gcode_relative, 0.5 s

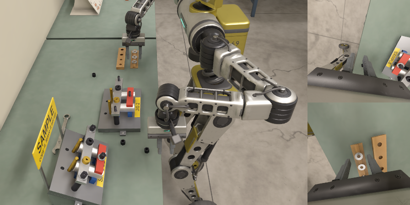R 290 -298 48, 1 0 -100, 100 -10 1, 50. L 240 450 173, 0 0 -100, 100 -10 0, 26. Base. Camera 355 1099 924, -9 -76 -65, -99 12 0

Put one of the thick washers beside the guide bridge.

T1 G91 G1 X-0.2 Y-0.3 Z-24.1
